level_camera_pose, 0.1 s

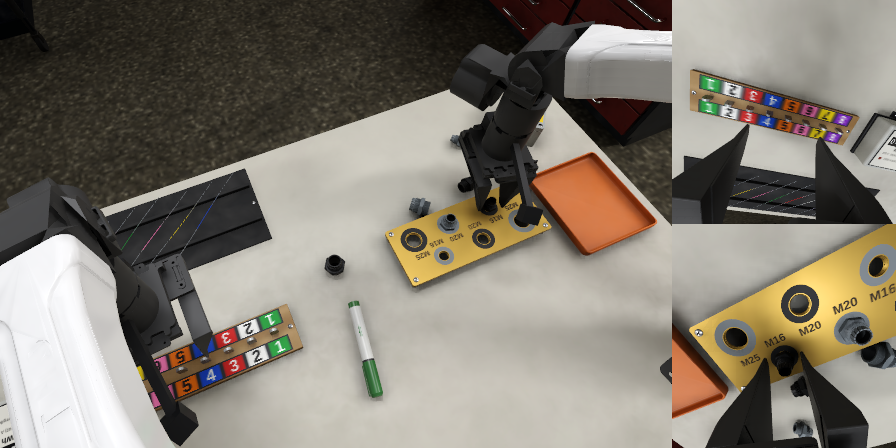R 237 576 344, -1 100 -1, -99 -1 -16, 36. L -205 497 80, -5 100 -2, -88 -5 -47, 75. Camera 612, -2 88 47, 100 3 0
R559644336499600499401499484036 L449624270495600498412495453075

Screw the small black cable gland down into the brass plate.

R559644336499600499416499445036
